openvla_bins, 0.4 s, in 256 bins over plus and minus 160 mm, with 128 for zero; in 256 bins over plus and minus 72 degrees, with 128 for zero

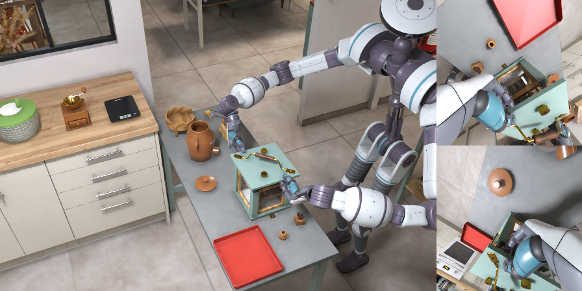R 114 33 1909, 38 61 -70, 2 75 66, 8, tips 22 43 153, 34 71 154, 9 72 155. L 288 148 1777, -37 -61 70, -1 -75 -66, 8, tips 22 -44 153, 34 -72 154, 9 -72 155. Base. Camera 1514, -1 -75 -66

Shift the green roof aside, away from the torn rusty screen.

99 136 120 128 128 128 0 128 128 128 128 128 128 128 128 128 99 135 119 128 129 127 0 128 128 128 128 128 128 128 128 128 128 128 128
